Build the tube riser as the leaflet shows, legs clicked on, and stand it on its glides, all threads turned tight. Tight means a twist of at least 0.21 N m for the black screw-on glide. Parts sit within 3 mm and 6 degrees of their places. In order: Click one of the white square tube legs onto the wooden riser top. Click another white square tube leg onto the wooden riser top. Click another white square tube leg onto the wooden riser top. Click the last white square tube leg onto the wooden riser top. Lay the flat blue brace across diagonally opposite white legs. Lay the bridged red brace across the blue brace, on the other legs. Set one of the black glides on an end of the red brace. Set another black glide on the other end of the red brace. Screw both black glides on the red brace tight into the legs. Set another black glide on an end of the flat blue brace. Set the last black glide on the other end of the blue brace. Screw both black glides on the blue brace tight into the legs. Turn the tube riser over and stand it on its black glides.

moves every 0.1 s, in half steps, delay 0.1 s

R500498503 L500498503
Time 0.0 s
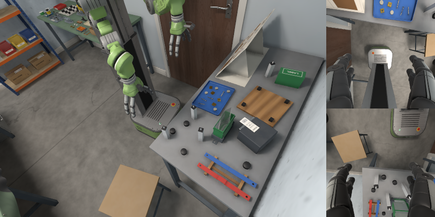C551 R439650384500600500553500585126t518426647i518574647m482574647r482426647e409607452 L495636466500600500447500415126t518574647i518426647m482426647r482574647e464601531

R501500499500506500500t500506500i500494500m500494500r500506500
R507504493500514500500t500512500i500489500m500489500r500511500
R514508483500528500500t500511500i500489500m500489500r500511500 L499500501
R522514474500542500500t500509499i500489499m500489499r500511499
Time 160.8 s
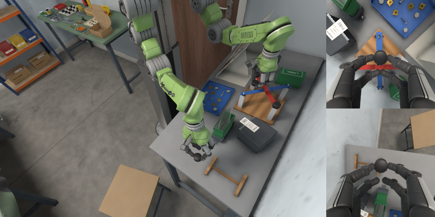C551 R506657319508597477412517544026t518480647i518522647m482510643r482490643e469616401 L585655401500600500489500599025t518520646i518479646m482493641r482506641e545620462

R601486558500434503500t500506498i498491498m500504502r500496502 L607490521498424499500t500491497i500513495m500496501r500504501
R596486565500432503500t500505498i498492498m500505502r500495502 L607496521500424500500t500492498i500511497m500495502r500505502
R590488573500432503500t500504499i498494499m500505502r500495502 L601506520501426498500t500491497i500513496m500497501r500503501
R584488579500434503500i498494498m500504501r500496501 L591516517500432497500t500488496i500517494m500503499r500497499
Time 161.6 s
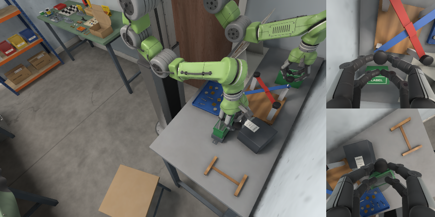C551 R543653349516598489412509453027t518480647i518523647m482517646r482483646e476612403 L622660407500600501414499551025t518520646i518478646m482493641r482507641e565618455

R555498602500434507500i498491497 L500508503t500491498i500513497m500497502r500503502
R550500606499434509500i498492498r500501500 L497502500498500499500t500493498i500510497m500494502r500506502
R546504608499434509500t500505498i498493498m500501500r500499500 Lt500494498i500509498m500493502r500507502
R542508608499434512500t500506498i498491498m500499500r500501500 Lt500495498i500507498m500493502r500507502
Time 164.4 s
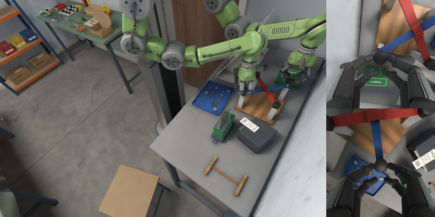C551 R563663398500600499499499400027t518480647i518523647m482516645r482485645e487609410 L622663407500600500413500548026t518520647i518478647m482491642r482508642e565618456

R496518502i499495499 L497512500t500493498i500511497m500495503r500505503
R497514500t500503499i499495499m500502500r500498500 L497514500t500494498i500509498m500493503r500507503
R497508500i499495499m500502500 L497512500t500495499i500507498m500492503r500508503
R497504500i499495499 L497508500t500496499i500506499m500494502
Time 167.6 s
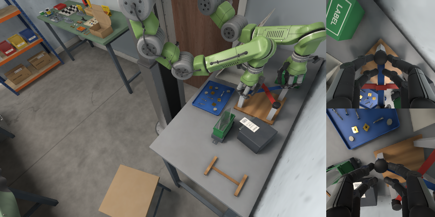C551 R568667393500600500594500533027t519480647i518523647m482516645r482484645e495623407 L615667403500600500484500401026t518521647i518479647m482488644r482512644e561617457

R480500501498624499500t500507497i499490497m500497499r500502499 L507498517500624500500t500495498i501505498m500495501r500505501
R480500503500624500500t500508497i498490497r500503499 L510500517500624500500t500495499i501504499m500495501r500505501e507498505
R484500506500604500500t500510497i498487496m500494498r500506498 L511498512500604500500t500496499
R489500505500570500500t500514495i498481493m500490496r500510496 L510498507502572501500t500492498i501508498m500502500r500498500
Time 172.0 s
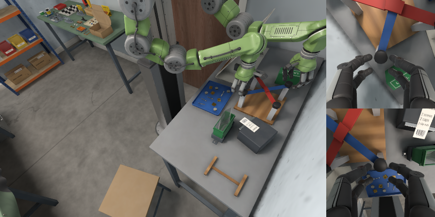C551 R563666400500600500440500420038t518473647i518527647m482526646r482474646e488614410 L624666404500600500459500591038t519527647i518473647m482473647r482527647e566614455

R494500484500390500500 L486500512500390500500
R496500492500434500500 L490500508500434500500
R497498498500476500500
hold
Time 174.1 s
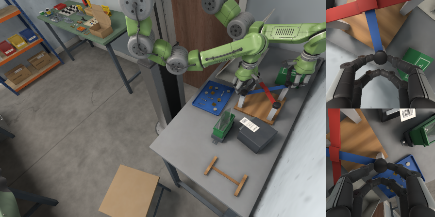C551 R566667402500600500403500476024t519480646i518521646m482505641r482495641e489616410 L624667401500600500526500597025t518520646i518479646m482495642r482505642e567613453

R516498499498622499500t500515495i500476491m500494498r500506498 L485498487500622500500t500489496i500518494m500501499r500499499
R513498495498624499500t500512496i500482494m500499500r500501500 L482498490500622500500t500492497i500514496m500498501r500502501
R511498491500624500500t500509497i500486496m500503501r500497501 L480498493500624500500t500494498i500511497m500495502r500505502
R509500487501624498500t500507498i500489497m500505502r500495502 L480498498500624500500t500495499i500508498m500494503r500506503
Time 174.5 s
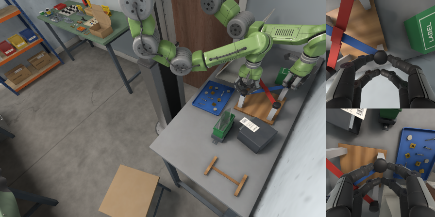C551 R570667401500600500426500567026t518479647i518521647m482507643r482493642e494619410 L621667398500600500595500533026t518521646i518479647m482492643r482508643e566611452

R506500485500624500500t500506498i500492498m500507502r500493502 L479498502500624500500t500496499i500507498m500494502r500506502
R503500482500624500500t500505498i500493498m500507502r500493502 L479498505500624500500
R500500483500624500500t500504499i500495499m500506502r500494502 L481500509500624500500t500496499i500506499m500497501r500504501
R494498484498624499500t500507498i500491497m500501500r500499500 L484500513500624500500t500494498i499508498m500499500r500501500
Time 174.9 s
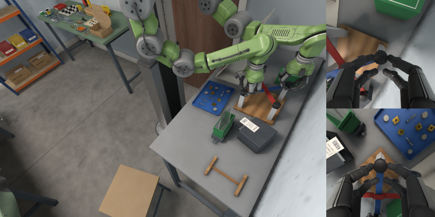C551 R572667397500600500504500600027t518478647i518521647m482514645r482486644e497620408 L617667399500600500586500449027t518521647i518478647m482486645r482514645e563611453

R490498483500624500500t500512496i500485495m500493497r500507497 L487498515500624500500t500491497i499513496m500505498r500495498
R488500486500622500500t500518493i500477491m500485493r500515493 L490498518500624500500t500490497i499515495m500507497r500492497
R485500487500624500500i500476491m500485494r500515494 L493498520500624500500t500489496i499517494m500508497r500492497
R481498492500624500500t500516494i500477491m500492497r500508497 L498498520500624500500t500490497i499516495
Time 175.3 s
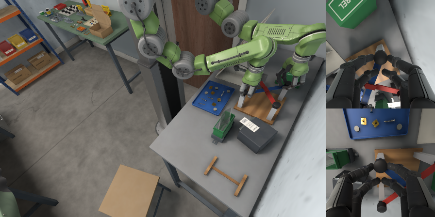C551 R570667394500600500572500570025t518479646i518521647m482507641r482494641e496622408 L615667401500600500526500403026t518521646i518478647m482491643r482509643e561610456

R482498495500622500500t501513496i500480493m500497500r500503500 L501498520500622500500t500492498i499513496m500499501r500501501
R480500498500622500500t501511497i500484495m500501501r500499501 L506498519502624501500t500494498i499510497m500496502r500504502
R479498502500624500500t501509498i500487496m500503502r500496502 L510498517502624501500t500495498i499508498m500494502r500506502
R481500506500624500500t500507498i500490497m500505502r500494502 L512498514500624500500t500496499i499506499m500494502r500506502
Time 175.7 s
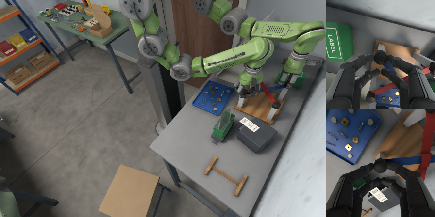C551 R566667393500600500598500479026t519479647i518521647m482508643r482493642e493625408 L616667405500600500434500425027t518522647i518479647m482490644r482510644e560608458

R483500510500624500500t500506498i500491498m500506502r500493502 L515500510499624502500i499505499m500494502r500506502
R486500512500614500500t500505498i500493498m500507501r500494502 L514500508499616502500t500494498i499508497m500499500r500501500
R491500509500574500500t500505499i500494499m500506502r500495502 L509498504500574500500t500491497i499513496m500505498r500495498
R495500504500530500500t500504499i500495498r500496501 L503500502500530500500t500490497i499513496
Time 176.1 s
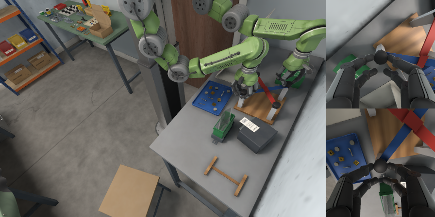C551 R563667395500600500558500418027t518478647i518522647m482515645r482486645e490627408 L619667407500600500401500489027t518522647i518479647m482487644r482513644e562605458

Rt500507498i500490497m500498499r500502499 Lt500488496i499516495m500509497r500491497
Rt500509497i500488496m500495498r500505498e503488500 Li499516495m500506498r500494498e503480500
R500500500499500502500t500509497m500494498r500506498 Lt500490497i498513496m500501500r500499500
Rt500510496i500486495m500495498r500506498 Lt500492498i498510497m500496501r500504501
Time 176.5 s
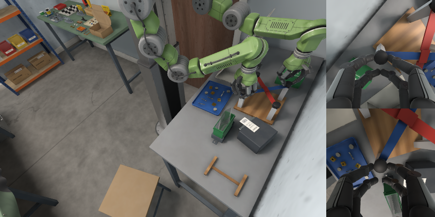C551 R563667395500600500555500417026t518479647i518521647m482512644r482488644e490627408 L619667407500600500400500492026t518521647i518479647m482493642r482507643e562602458

Rt500510497i500486496r500503499 Lt500494498i498507498m500494502r500506502
Rt500507498i500490498m500499500r500501500 Lt500496499i499505499m500496502r500504502
R499498502t500502500i500497500m500501501r500499501 L497498500t500498500i500502500m500501500r500499500
R497496500t500499500i500501500m500502501r500498501 L497496500t500500499i500499500m500503499r500497499
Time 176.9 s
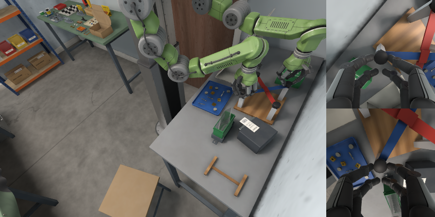C551 R563667395500600500556500417027t518478647i518521647m482510643r482491643e491627408 L619667407500600500400500491028t518522647i518478647m482488644r482511644e562602458

R497494500t500499500i500501500m500503501r500497501 L497494500t500501500
R500492500500492500500t500498499i500502499m500504500r500496500 L497492500500492500500t500502499i500499499m500500499r500500499
R503494495500452500500t500498499i500502499m500504500r500496500 L491492499501452498500t500502500i500498500m500498500r500502500
R509496491500408500500t500495500i500505500m500509501r500491501 L485496497501408498500t500505500i500495500m500491501r500509501
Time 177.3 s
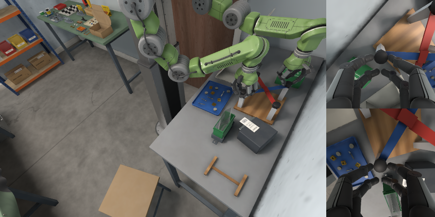C551 R564666395499600500565500424031t518476646i518523647m482513644r482487644e491626408 L619666407500600500402500479031t518524646i518477647m482490643r482509643e561602458

R511498491500384500500t500497500i500504500m500511502r500489502 L481498492501384498500t500504500i500496500m500487502r500514502
R515498493500380500500m500510502r500489502 L484498489498380499500t500502500m500487503r500514503
R515500496500378500500m500507502 L486498485498378499500m500490502r500510502
R516498501501378498500m500504501r500495501 L489500485500378500500
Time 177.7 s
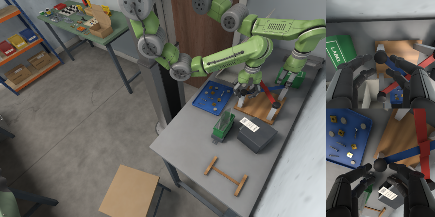C551 R566666393499600499599500487038t518473646i518527647m482523646r482477646e493624408 L616666405500600500441500419038t518528647i518473647m482478645r482522646e560605458

R515498506500378500500 L494498484500378500500m500497501r500503501
R516500509500378500500 L498498482501378498500m500498501
R512500514500378500500m500501500 L500498483501378498500
R508498516500378500500 L504498483500378500500
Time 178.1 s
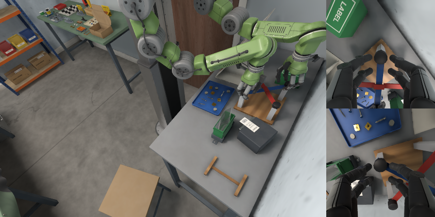C551 R570666395500600500567500575038t518473646i518527647m482526646r482474646e496621408 L616666401500600500533501406038t518527647i518473647m482474647r482526647e561608455

R505498518500378500500 L509498487498378499500
R502498518500378500500 L511498488500378497500
R497498518500378500500 L513498492501378498500
R495498518500378500500 L515498496500378500500
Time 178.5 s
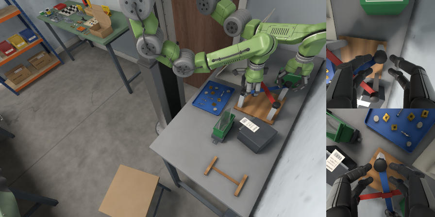C551 R571666398500600499497501600038t518473646i518527647m482527646r482474646e496620409 L618666399500600500589500454038t518527647i518473647m482473647r482527647e563609454

R490500518500378500500 L517498500500378500500
R487500515500378500500 L515498503500378500500
R484500513500380500500 L515498506500378497500
R483498510500378500500 L513498509500378497500
